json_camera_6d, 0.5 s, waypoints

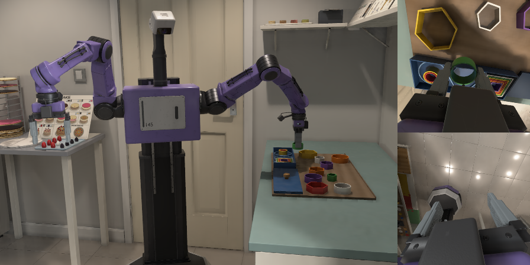R -486 22 1334, 2 98 20, -99 5 -14, 94. L 491 56 1998, 3 98 19, -17 19 -97, 51. Camera 1344, -2 -98 -20
{"right": {"position": [-0.486, 0.022, 1.334], "rotation": [0.145, 0.198, -0.970, -0.989, 0.051, -0.137], "gripper": 0.094}, "left": {"position": [0.491, 0.056, 1.998], "rotation": [0.986, 0.008, -0.168, -0.166, 0.195, -0.967], "gripper": 0.051}}

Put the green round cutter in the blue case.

{"right": {"position": [-0.486, 0.022, 1.334], "rotation": [0.145, 0.197, -0.970, -0.989, 0.051, -0.137], "gripper": 0.094}, "left": {"position": [0.440, 0.054, 2.088], "rotation": [0.986, 0.010, -0.167, -0.166, 0.198, -0.966], "gripper": 0.041}}
